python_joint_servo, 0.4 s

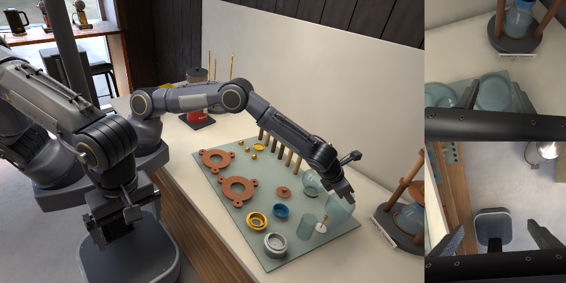R joints -33 38 -14 75 -11 75 25, 511 -57 318, 0 0 -100, 0 -100 0, 110. L joints 24 63 -11 41 -45 38 58, 670 616 140, 32 55 -77, 86 -51 0, 54. Torso joints 580. Base. Camera 851 -121 781, -63 50 -60, 60 80 4
right.servo_j([-0.578, 0.662, -0.239, 1.312, -0.185, 1.318, 0.436])
right.gripper.move(0.110)
left.servo_j([0.416, 1.096, -0.185, 0.718, -0.786, 0.665, 1.005])
left.gripper.move(0.054)
torso.move(0.580)
base.move(0.000, 0.000, 0.000)

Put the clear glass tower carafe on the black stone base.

right.servo_j([-0.578, 0.660, -0.239, 1.316, -0.185, 1.315, 0.437])
left.servo_j([0.419, 1.019, -0.135, 0.760, -0.822, 0.704, 0.992])
left.gripper.move(0.044)
